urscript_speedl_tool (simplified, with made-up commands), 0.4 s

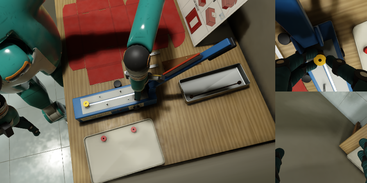R -360 544 50, -23 88 -42, 52 48 71, 126, tips 0 -75 146, 12 74 147, -12 74 147. L -24 731 275, 1 100 -1, -17 -1 -99, 13, tips 0 16 145, 12 -14 146, -12 -14 146. Base. Camera 829, -4 94 34, 100 5 0

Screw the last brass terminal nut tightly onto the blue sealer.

right: speedl(in_tool([0.000, 0.000, 0.000, 0.00, 0.00, 0.00]), a=5)
right: rq_move(0)
right: set_thumb([0.000, 0.000, 0.000])
right: set_index([0.000, 0.000, 0.000])
right: set_middle([0.000, 0.000, 0.000])
left: speedl(in_tool([0.005, -0.001, -0.002, 0.00, 0.00, -1.83]), a=5)
left: rq_move(218)
left: set_thumb([0.000, 0.007, 0.000])
left: set_index([0.000, -0.008, 0.000])
left: set_middle([0.000, -0.007, 0.000])
set_base([0.000, 0.000, 0.000])
